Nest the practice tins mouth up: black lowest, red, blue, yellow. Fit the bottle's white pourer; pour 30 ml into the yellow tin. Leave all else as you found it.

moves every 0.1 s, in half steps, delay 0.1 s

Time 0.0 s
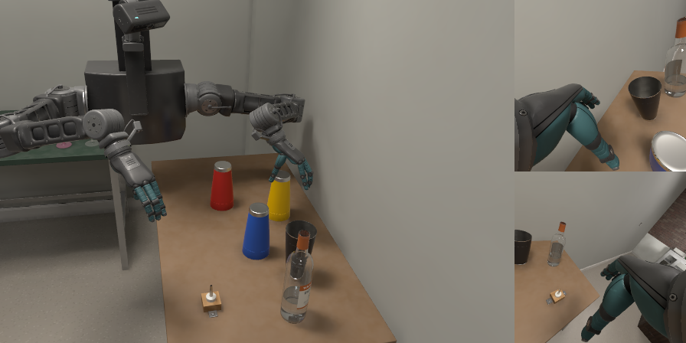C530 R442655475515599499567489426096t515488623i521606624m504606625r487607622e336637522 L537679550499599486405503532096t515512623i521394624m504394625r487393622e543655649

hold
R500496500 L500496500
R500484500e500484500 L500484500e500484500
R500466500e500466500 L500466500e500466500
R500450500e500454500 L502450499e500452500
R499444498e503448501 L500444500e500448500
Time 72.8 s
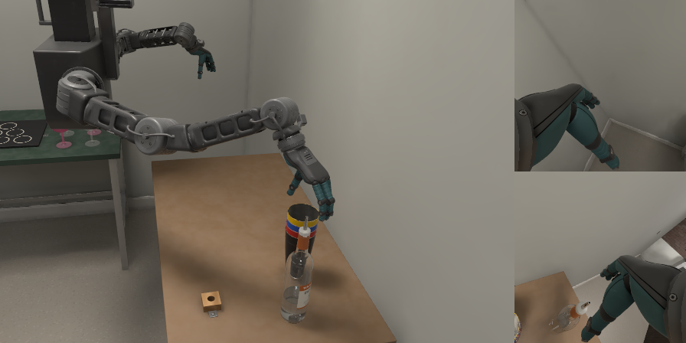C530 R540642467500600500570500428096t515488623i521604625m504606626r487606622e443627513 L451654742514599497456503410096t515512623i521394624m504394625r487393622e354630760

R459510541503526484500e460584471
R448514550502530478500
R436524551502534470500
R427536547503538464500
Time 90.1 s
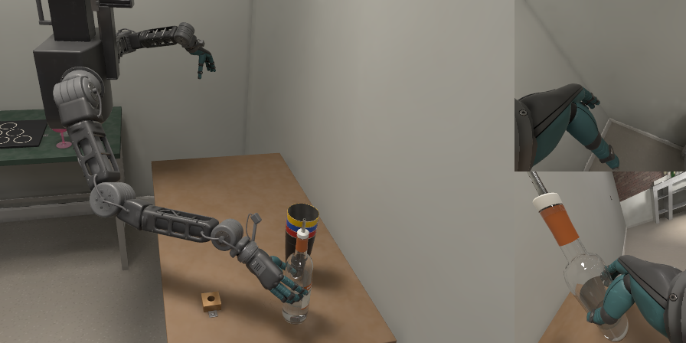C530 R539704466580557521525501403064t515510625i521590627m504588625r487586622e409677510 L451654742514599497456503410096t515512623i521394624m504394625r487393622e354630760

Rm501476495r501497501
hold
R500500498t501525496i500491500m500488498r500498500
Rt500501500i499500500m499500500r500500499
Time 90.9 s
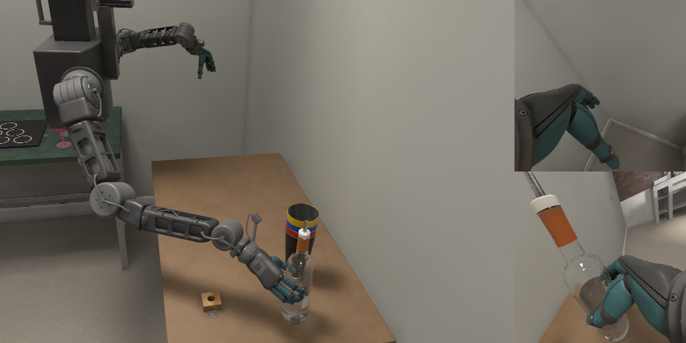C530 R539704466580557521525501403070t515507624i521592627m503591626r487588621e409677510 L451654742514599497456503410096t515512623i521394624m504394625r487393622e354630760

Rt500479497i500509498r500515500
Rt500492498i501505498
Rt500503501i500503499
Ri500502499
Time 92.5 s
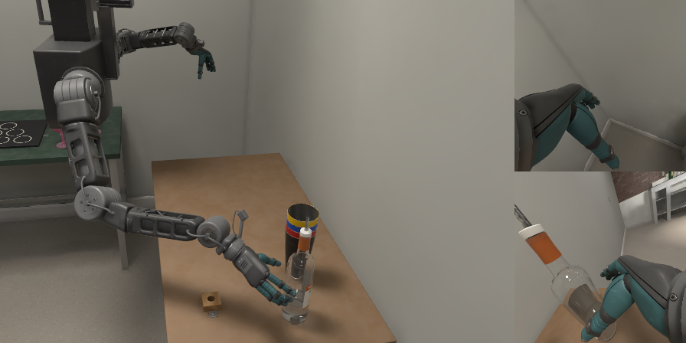C530 R528699463580557520524501403096t515487623i521604625m503607626r487607622e397679506 L451654742514599497456503410096t515512623i521394624m504394625r487393622e354630760

R418462478e417486466
R432466481e434488477
R455480487
R479490493
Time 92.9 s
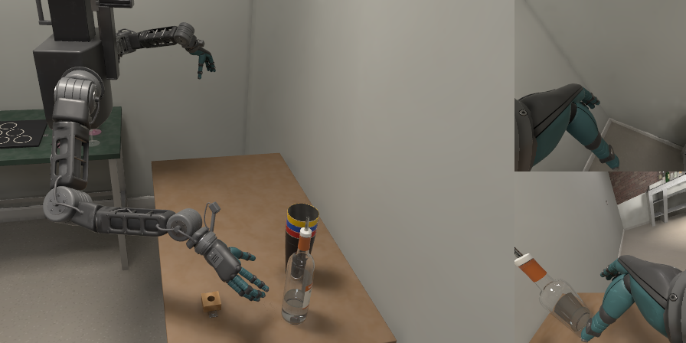C530 R511692458580557521525501403096t515487623i521604625m503607626r487607622e380677499 L451654742514599497456503410096t515512623i521394624m504394625r487393622e354630760

hold
hold
hold
hold
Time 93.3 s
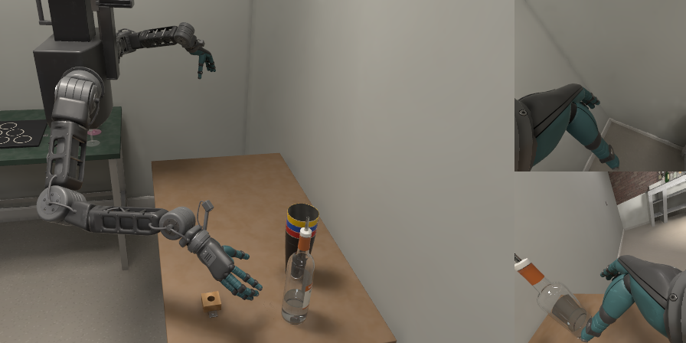C530 R508690457580557521525501403096t515487623i521604625m503607626r487607622e377677499 L451654742514599497456503410096t515512623i521394624m504394625r487393622e354630760

hold
R500502502
R498504504
hold
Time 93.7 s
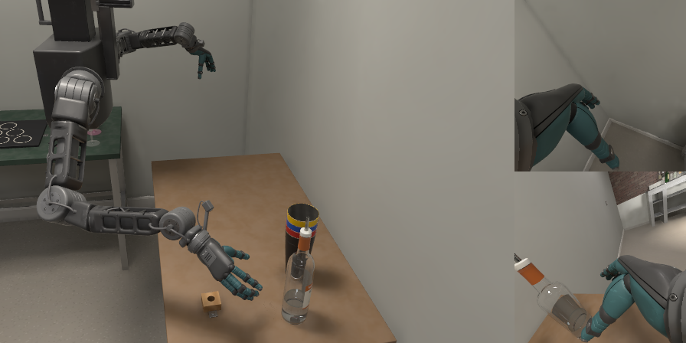C530 R508690458580557521525501403096t515487623i521604625m503607626r487607622e377677499 L451654742514599497456503410096t515512623i521394624m504394625r487393622e354630760

hold
hold
hold
hold
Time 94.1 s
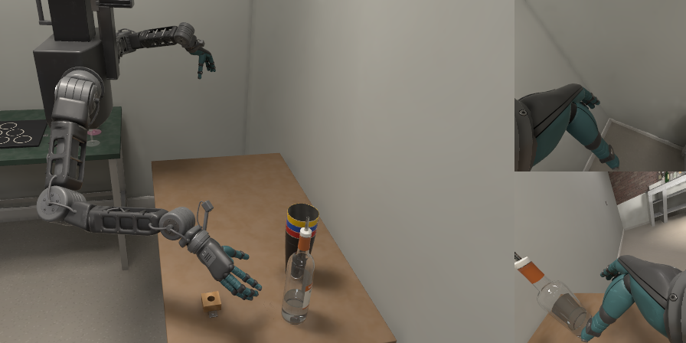C530 R508691458580557521525501403096t515487623i521604625m503607626r487607622e377677499 L451654742514599497456503410096t515512623i521394624m504394625r487393622e354630760

hold
hold
hold
hold
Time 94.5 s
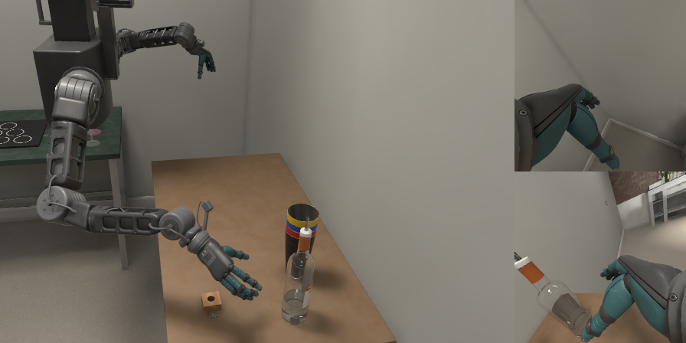C530 R508691458580557521525501403096t515487623i521604625m503607626r487607622e377677499 L451654742514599497456503410096t515512623i521394624m504394625r487393622e354630760

hold
hold
hold
hold
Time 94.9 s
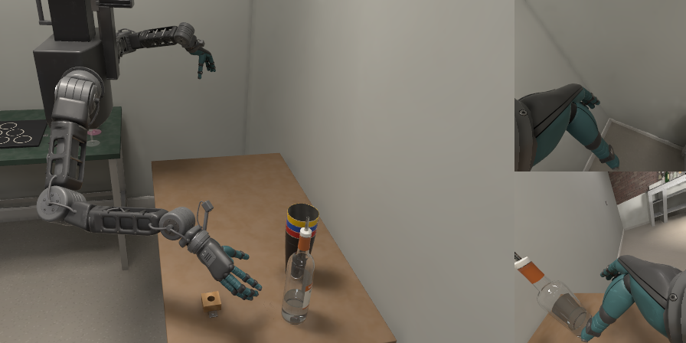C530 R508691458580557521525501403096t515487623i521604625m503607626r487607622e377677499 L451654742514599497456503410096t515512623i521394624m504394625r487393622e354630760

hold
hold
hold
hold
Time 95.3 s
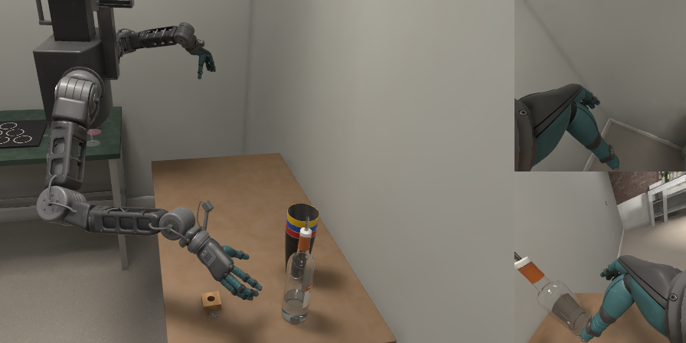C530 R508691458580557521525501403096t515487623i521604625m503607626r487607622e377677499 L451654742514599497456503410096t515512623i521394624m504394625r487393622e354630760

hold
hold
hold
hold
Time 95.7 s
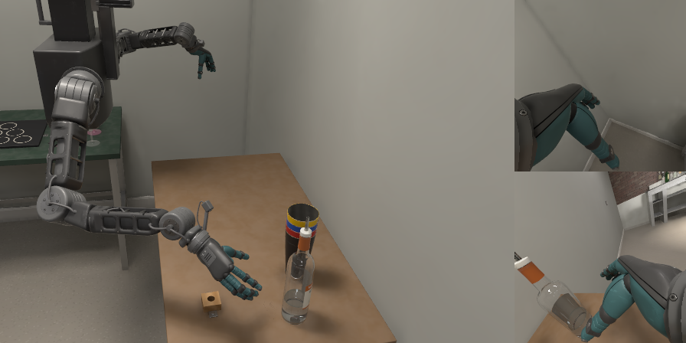C530 R508691458580557521525501403096t515487623i521604625m503607626r487607622e377677499 L451654742514599497456503410096t515512623i521394624m504394625r487393622e354630760

hold
hold
hold
hold
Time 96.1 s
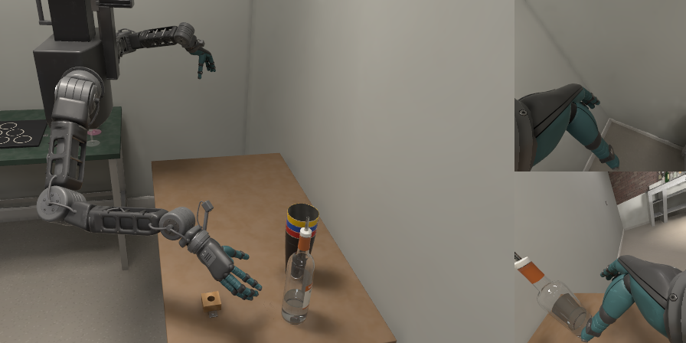C530 R508691458580557521525501403096t515487623i521604625m503607626r487607622e377677499 L451654742514599497456503410096t515512623i521394624m504394625r487393622e354630760

hold
hold
hold
hold
